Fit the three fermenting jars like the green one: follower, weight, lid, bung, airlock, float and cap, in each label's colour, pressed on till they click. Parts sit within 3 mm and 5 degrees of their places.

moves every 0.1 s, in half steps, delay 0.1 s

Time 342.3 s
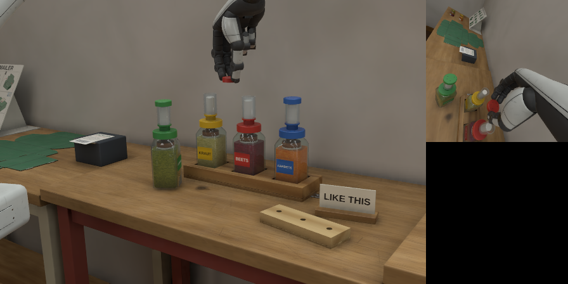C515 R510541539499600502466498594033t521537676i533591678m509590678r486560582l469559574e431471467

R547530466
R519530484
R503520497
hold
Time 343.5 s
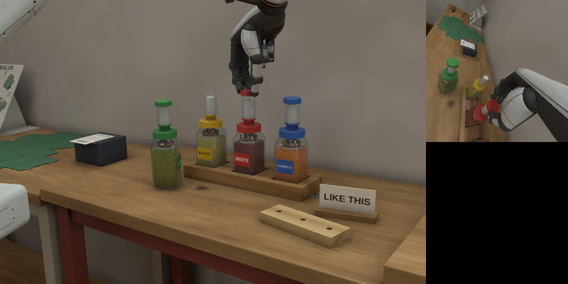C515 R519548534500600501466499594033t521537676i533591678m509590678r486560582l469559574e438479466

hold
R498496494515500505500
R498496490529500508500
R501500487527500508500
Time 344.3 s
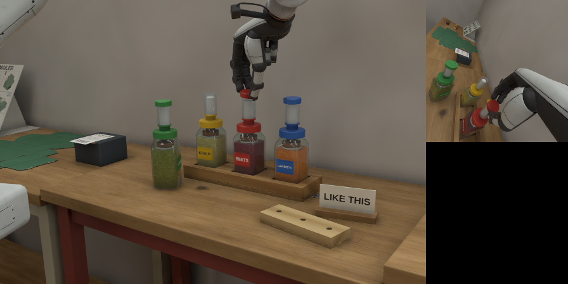C515 R519549533494598520467479592033t521537676i533591678m509590678r486560582l469559574e440479461

R495504509477500490500
R493504509477500490500
R496504506482500492500
R496502501490500496500
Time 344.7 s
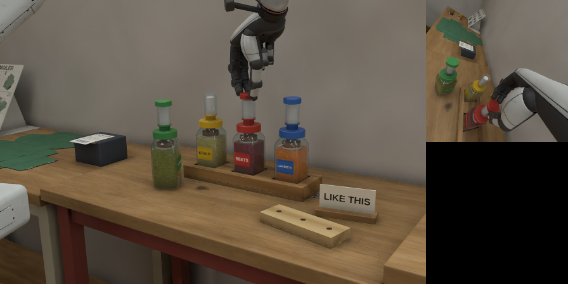C515 R518550534499600506466494594033t521536676i533591678m509590678r486560581l469559574e438478464

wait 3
Rt501503500i500498500m500498499
Rt501500500i500500501m500499500
Rt500499500i500501500m500501500
Rt500499500i500502500m500502500
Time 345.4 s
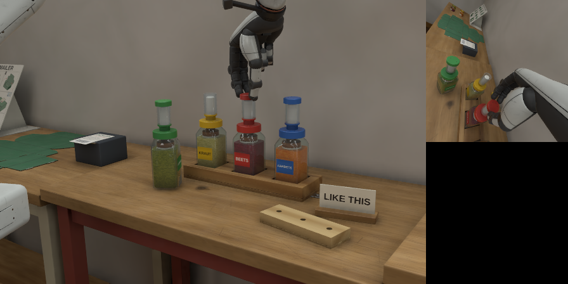C515 R518550534501600503466498594034t522535677i533591678m509590678r486560582l469559574e438478465

Rt500498500i500503499m500503500
Rt500497500i500503500m500504500
Rt500496500i500504500m500504500
Rt500499500i500505500m500506500r500498503l500498503
Rt500501500r500498506l500498505
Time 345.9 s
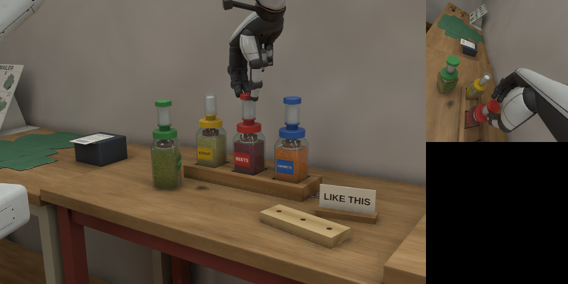C515 R518551534501600503466498594041t521532677i533595678m509595678r486560582l469559574e438478465

Rt500502500r500499505l500499505
R497492499r500500503l500500504
R499484498503500501500r500500503l500500504
R500480494506500504500t500506500i500495500m500494500r500499507l501499505
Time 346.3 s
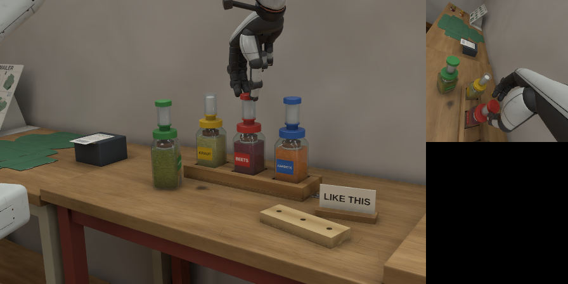C515 R518550534501600503466498594044t521533677i533599678m509599678r486558587l469557580e438478465

R501482487509500505500t500512500i500490500m500489500
R501486487508500503500t500512500i500489500m500488500l501499502
Rt500510500i500490500m500495500
Rt500503500i500496500m500495500
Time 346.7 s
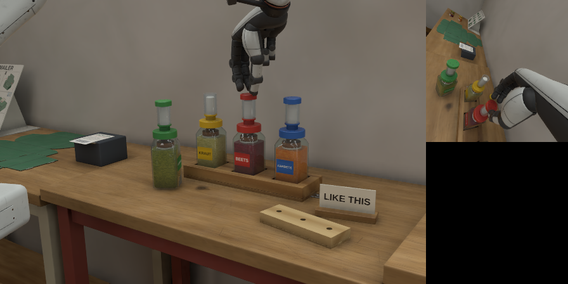C515 R519547533498600508466492594025t521543677i534590678m509590678r486557594l469556585e439478464

Rt500503500i500497500
Rt500504500i500495500m500495500
Rm500495500
Rt500505500i500495500m500495500
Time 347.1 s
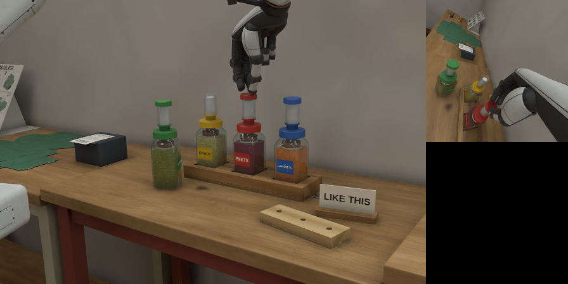C515 R519547533498600508466491594015t522548677i534584678m509585678r486557594l469555585e439478463

Rt500504500i500495500m500495500
Rt500504500i500495500m500494500
Rt499505500i500495500m500495500
Rt499505500i500495500m500495500
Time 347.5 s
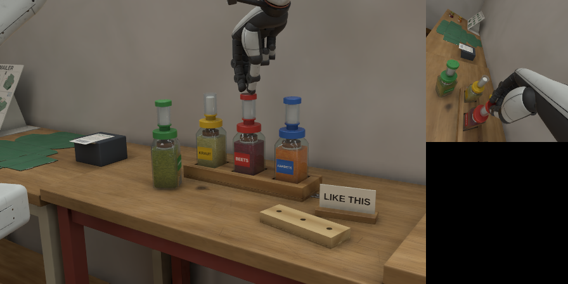C515 R519547533498600508466491594003t522554677i534578678m509578678r486557594l469555585e439478463

Rt500505500i500497500
R497502497t500503499i500498499m500498499r500500499
R497510497t501506498i499496499m500496498r500501497l501500497
R497518499t501509497i499495499m500495498r500500496l501501496
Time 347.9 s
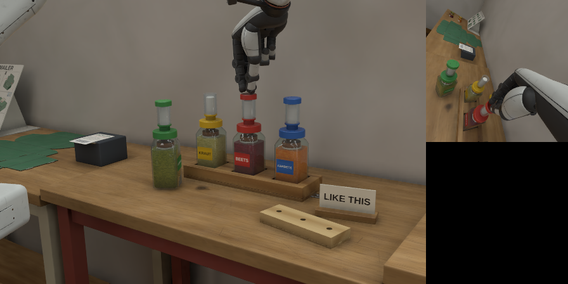C515 R519547533498600508466491594000t521558677i534574678m509574678r486557594l469555585e439478463

R497528499t501510496i499495498m500495497r500500496
R497542499t501509497m499496498r500500496l501501496
R498556501499500503500r500500496
R498562501t501509497r500501496l501501497
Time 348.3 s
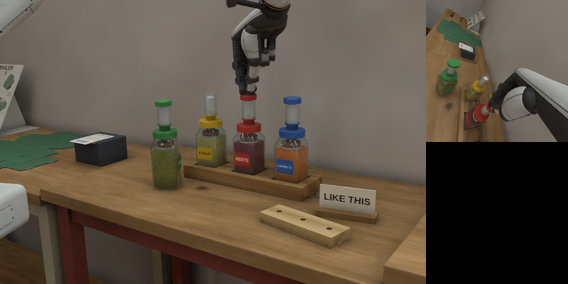C515 R519548532498600509466491594000t522560676i534573678m509573677r486557589l470556580e439478463

R499562503r500501496l500501497
Rt501508498r500501496l500501497
hold
Rr500501496l500501497
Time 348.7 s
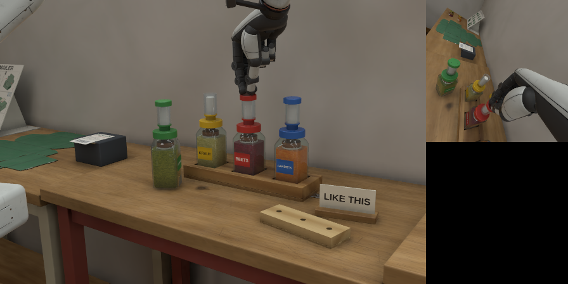C515 R519548532498600509467491594000t521561675i534573678m508573677r486558584l470558576e439478463

R498554505
R498538505
R498524505m500495498r499502498l500501499
R498510505
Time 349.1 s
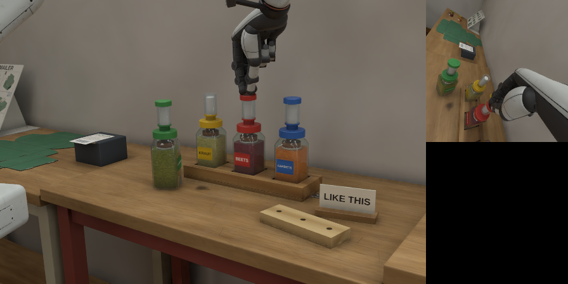C515 R519548532498600508467492594000t521561676i534573678m508573677r486559581l469559573e439479463

R497500503r499502499
R497488503
R496482501t501506497i499497499m500498498r500501501l501499500
R496486500t500496499i500506500m500506499r500500504l501499502
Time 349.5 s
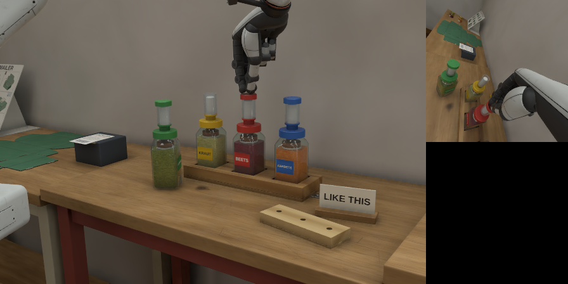C515 R519547532497600508466492594000t521560676i534573678m509572678r486560580l469560573e439479464

R497492499t500486500i500513500m500515500r500497512l501498506
R497496499t500482501i501516501m500518501r500498508l501497507
Ri500514501l500498505
Rr500500503
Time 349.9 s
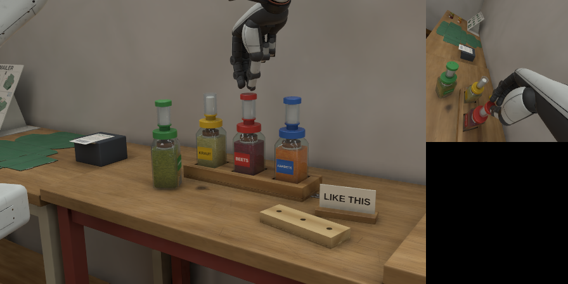C515 R519545533497600508466491594014t521549676i534584678m509585677r486558589l469557578e439479464

Rl500500502
R497502499t500506500i500494500m500495500r500499504l501499505
R497508499t500505501i500494500m500495500
R497510499t500504500i500494499m500495500
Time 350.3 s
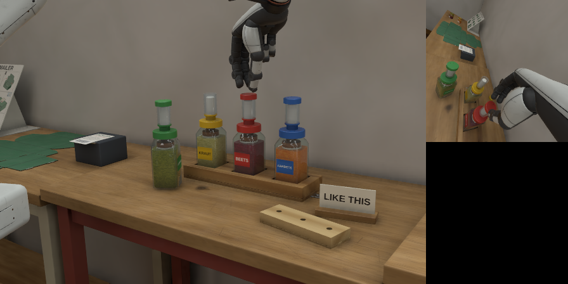C515 R519545533497600508466491594027t521543676i534590678m509591678r486558592l469556582e439478464

Rt500504500i500494500m500495500
Rt500505500i500494500m500495500
Rt500504500m500495500
Rt500504500i499494500m500495500
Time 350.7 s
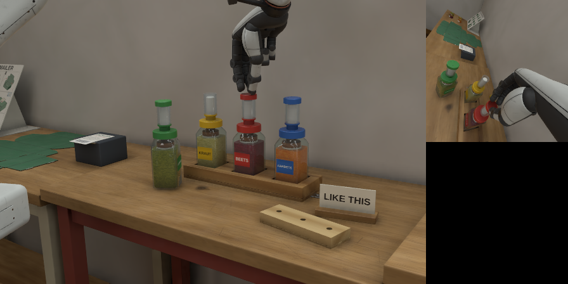C515 R519547533497600508466491594012t522549677i534582678m509584678r486557594l470555585e439479464

Rt500505500i500494500m500495500
Ri500494500m500495500
Rt500505500m500495500
R497502499t499505500m500496500
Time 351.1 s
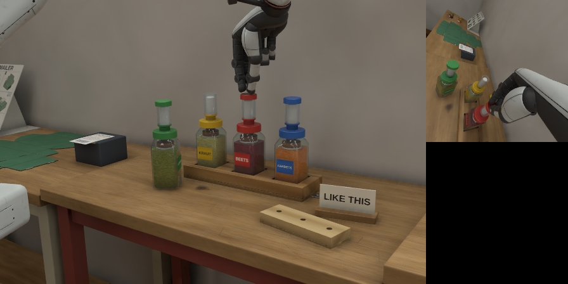C515 R519547533497600508466491594000t522555677i534575679m509577678r486557594l470555585e439479464

R499510498t500502499i499498499m500499499
R499520498t500506498i499497499m500497499r500500498l500500498
R497530499t501509497i499495498m500496498r500500496l501500496
R497544499t500510497i499495498m500495498r500500496l501501496
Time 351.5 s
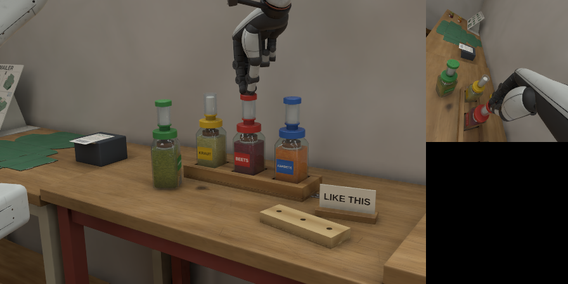C515 R519548532497600508467491594000t522558676i534573678m509574677r486557593l470555584e439479464

R497560499r500500496l502501496
R498566501r500500496l501501496
R499566503r500501496
Rr500501496l500501497
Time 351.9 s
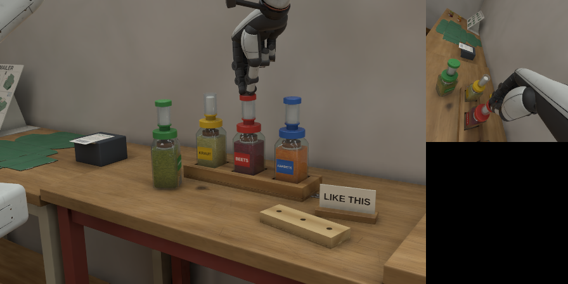C515 R519548532498600509467491594000t522560675i534574678m509573677r486557588l471556579e439478463

Rr500501496l500501497
hold
R500558504r499501496l500501497
R500540504
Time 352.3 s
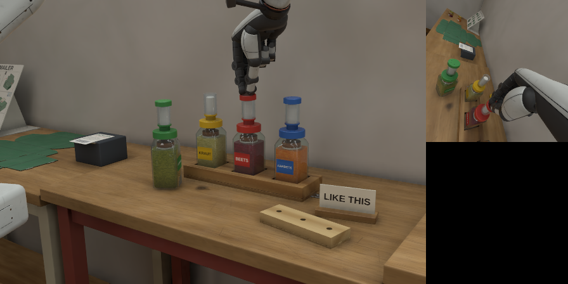C515 R519548532498600509467491594000t522560675i534574678m509573677r486558583l470558575e439478463

R498526505
R498512505r500502498l500501499
R497500503l500501499
R497488503r500502499
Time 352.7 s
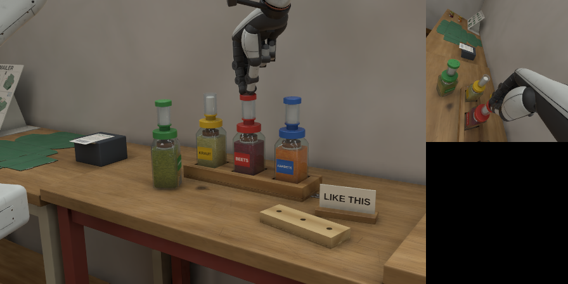C515 R519548532497600508467492594000t522560676i534573678m509572677r486559581l469559573e439479464

R496482501t500506498i499497499m499499499r500501501l500500501
R497486499t500496500i500506500m500507500r500499502l500500503
R497492499t500486501i500515501m500515501r500498507l501497506
R497496499t500482501i500515500m500517501r500497512l501496510
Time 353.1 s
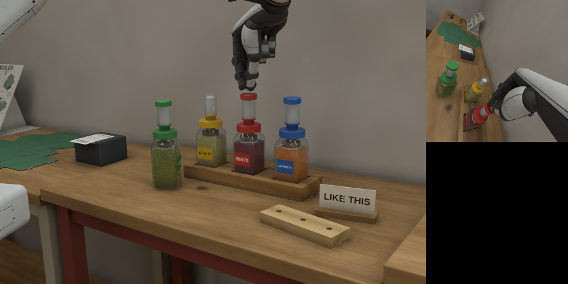C515 R519545533497600508466492594000t522560676i534574678m509574677r486560581l469559574e439479464

Ri500513500l501497508
Rl501499506
Rr500500503
hold
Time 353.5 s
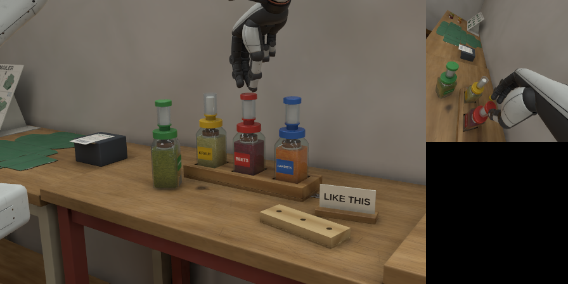C515 R519545533497600508466491594027t522542677i534590678m509591678r486557592l469555583e439479464

R498490501500506500500t500496500i500504500m500504500
R497472503503518501500t500490500i500510500m500510500
R495464509503528501500
R497472514501534504500
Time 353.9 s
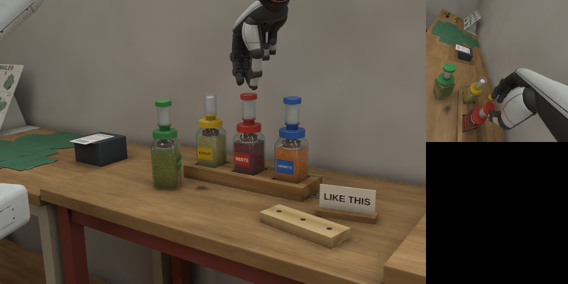C515 R519543533497600509472491596035t522538677i534595678m509595678r486557594l470555585e437476463

R497486520501538504500m500502500
R497496525503536501500
R496498527503536501500
R496502527503536501500
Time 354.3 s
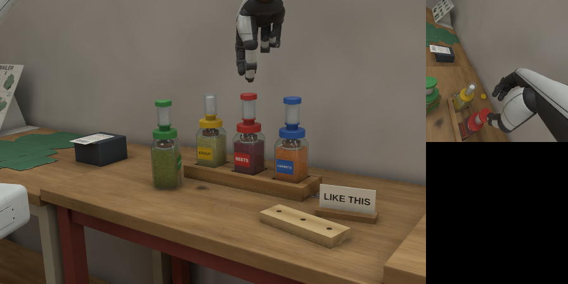C515 R519539538496599510499490599047t522532677i534601678m509601678r486557594l470555585e430469462

R497508529503538501500
R495510530503536501500
R496512532503536501500
R496514532503536501500
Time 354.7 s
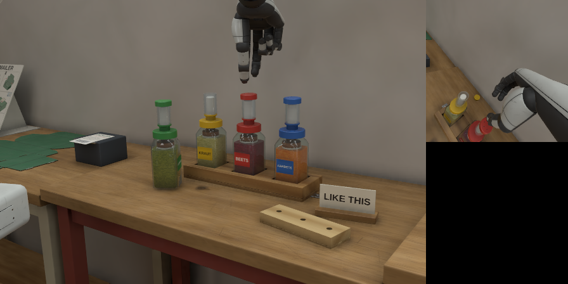C515 R519541544496599512527489596048t522532677i534601678m509601678r486557594l470555585e423464462

R494518533503536501500
R496520532503536501500
R496524534503538501500
R496524534503536501500
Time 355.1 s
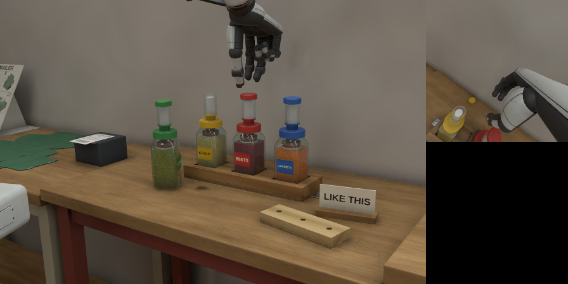C515 R519545551497599515553489584048t522532677i534601678m509601678r486557594l470555585e418461464

R496526534503536501500
R496528532501536502500
R494530533501534502500
R496530532503532501500
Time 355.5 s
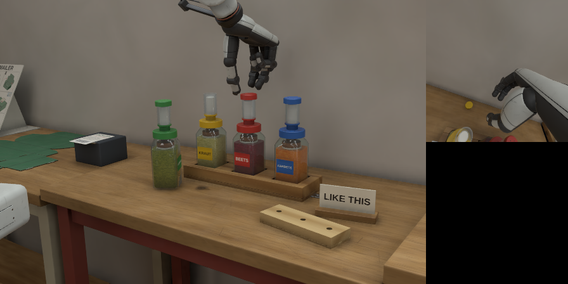C515 R519551559499599516575490566048t522532677i534601678m509601678r486557594l470555585e415461467

R497528529503530501500
R496528527501530502500
R496530527501530502500
R496532527500530500500
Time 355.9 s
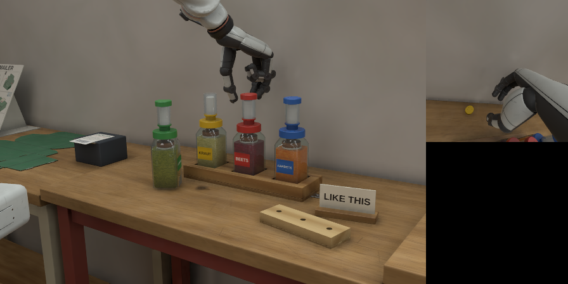C515 R518558566500598518588492546048t522532677i534601678m509601678r486557594l470555585e415463473

R497536529500532500500
R497540531501534502500
R499544530501536502500
R499548529501536502500
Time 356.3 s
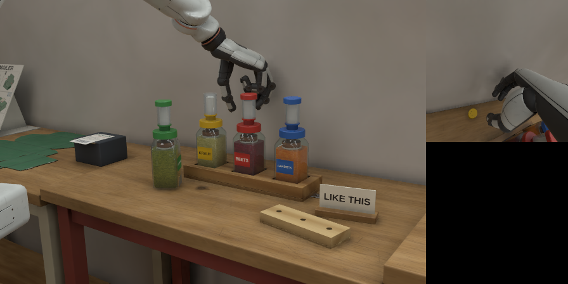C515 R518566572502598518597493523048t522532677i534601678m509601678r486557594l470555585e416467480

R497554529501536502500
R496556527501536502500
R496562527501536504500
R498568522501536504500
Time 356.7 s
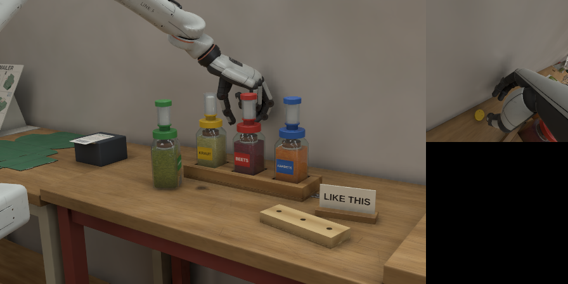C515 R518578579505598518600496495048t522532677i534601678m509601678r486557594l470555585e418476491

R499578518501536502500
R497572514501528502500
R497558508501520502500
R498534501500512500500
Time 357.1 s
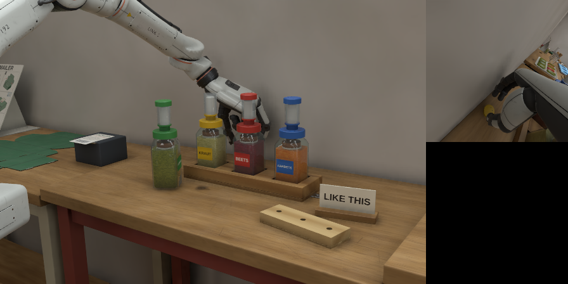C515 R518594583507598518595499470048t522532677i534601678m509601678r486557594l470555585e422490501

R497512499
hold
hold
R499486498500496500500t500506500i500495500m500495500
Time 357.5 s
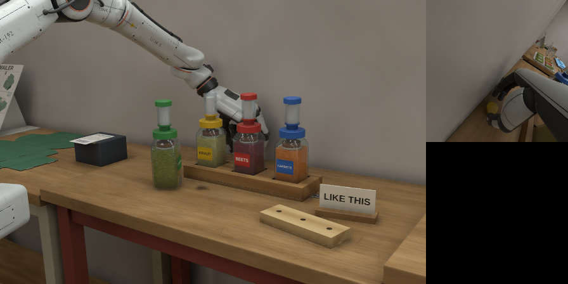C515 R518599583508598517594499465048t522532677i534601678m509601678r486557594l470555585e422494504

R499470496500490500500t500512500i500489500m500489500
R498450490499480498500t500512500i500488500m500488500
R498438486499472496500t500511500i500488500m500488500
R500430478499466496500t500501500i500499500m500499500r500500499
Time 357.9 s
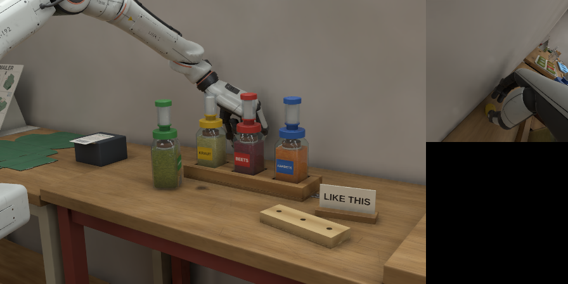C515 R518593583507598517596498473028t522542677i534591678m509592678r486557594l470555585e421489501

R500434474499464496500t500505499i499497499m500498499r500500497l500500498
R500440472499464496500t499502500i500498500m500498500r499500500l501500500
R501442470499464496500t500501500i500498500m500498500
R500444468499464496500t500504499i500497500m500497500r500500499l500500499
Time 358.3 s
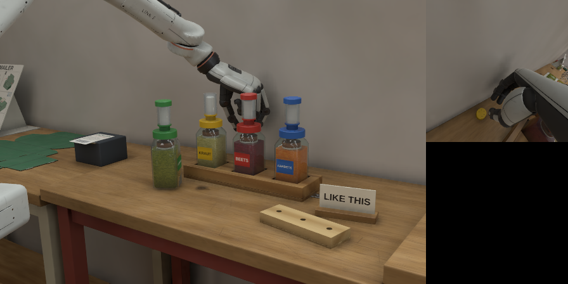C515 R518579578506598518600495499018t522547676i533586678m509587677r486557592l470555584e419476490

R501448465499464496500t500499500i499500500m501500500r500500501l500500501
R499454466499464498500t500504499i500498499m500498499r500500499l500500499
R500456468499466498500t500499501i501500500m500499500r500500501l501500501
R501460470499470498500t500501500i500499500
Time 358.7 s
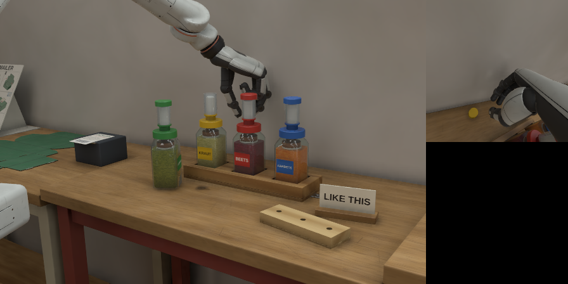C515 R518568571503598517596492527015t522549676i533584678m509585678r486557593l470555584e416467480

R499464470499470498500t500504499i500498500m500498499r500501498l501501498
R500466472499472498500t500499500i500501500m500501500r500500501l500500501
R500468472499472498500t500499501i500501501m500500501r500500501l500500501
R500470472499472498500i500501501m500501501
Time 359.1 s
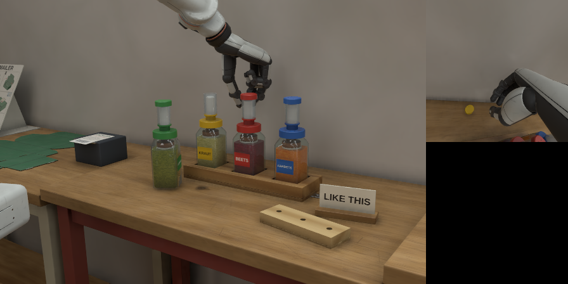C515 R518560565502599517587490548010t522551676i533583677m509583677r486558592l470556583e415463473

R499468470499470498500
R498466468499466498500
R499464466499464498500
R498466464499464498500
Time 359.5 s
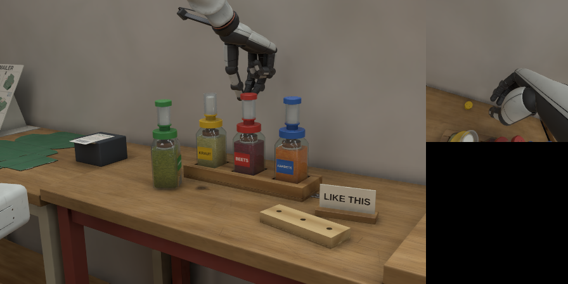C515 R519554559501599516573489567014t521549677i533584678m509584678r486557594l470556585e415461468

R498468464499462498500
R498470464497462499500
R499474466497464499500
R497476467497462499500
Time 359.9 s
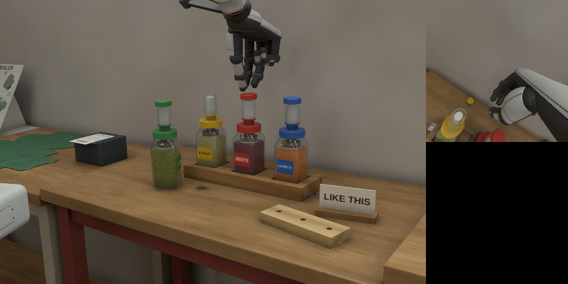C515 R519547551499599515552488585014t521549677i533584678m509584678r486557594l470556585e418461464

R497478467497462499500
R498480464497462499500
R498484464497464499500
R497486467497462499500
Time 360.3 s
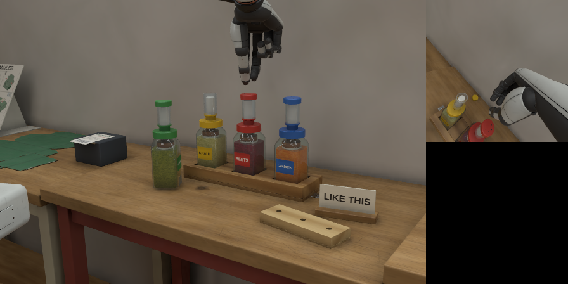C515 R519542544498599513525488596014t521549677i533584678m509584678r486557594l470556585e423464462

R496492469497462499500
R497498471496464500500
R498504473496464500500
R498510475496462500500
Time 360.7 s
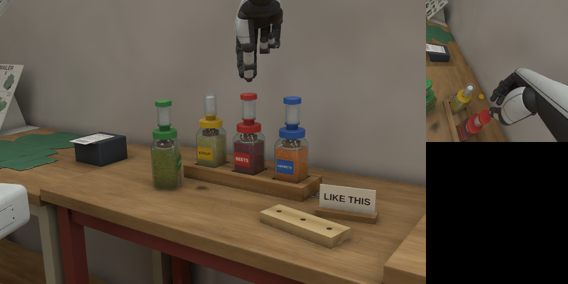C515 R519540537498599511497489599014t521549677i533584678m509584678r486557594l470556585e430469461

R498518479496466500500
R496524484497472499500
R496526491498480501500
R496522495496488501500
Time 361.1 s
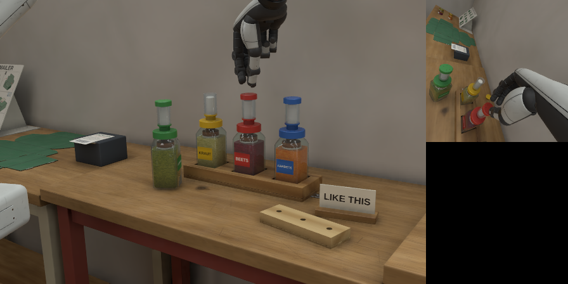C515 R519543533498600510472490595014t521549677i533584678m509584678r486557594l470556585e437476462

R497514499498494501500
hold
R497498497
R497498497
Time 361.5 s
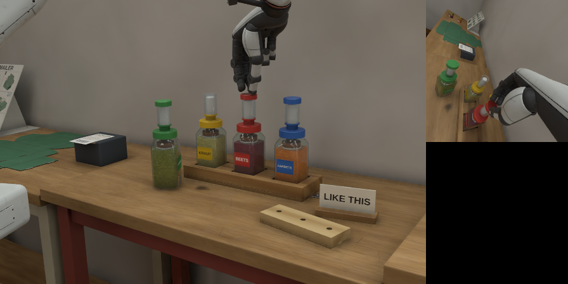C515 R519547533497600509466491594014t521549677i533584678m509584678r486557594l470556585e439479463

Rt500506500i500494500m500495500
hold
Rt500506500i500493500m500495500
Rt500506500i500493500m500495500
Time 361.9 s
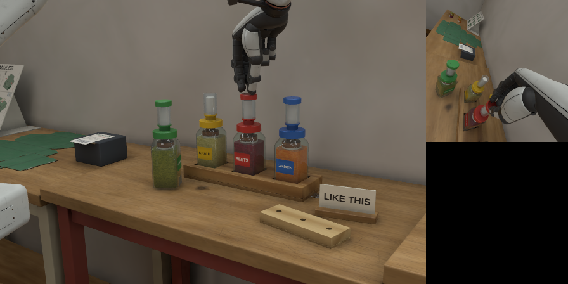C515 R519547533497600508466491594006t522553677i534580679m509581678r486557594l470556585e439478463

R497502499t500505500m500495500
R497508499m500495500
R497518499t500505498i499497498m500498499r500500499l500500499
R497532499t500506498m500498499r500500498l501500498
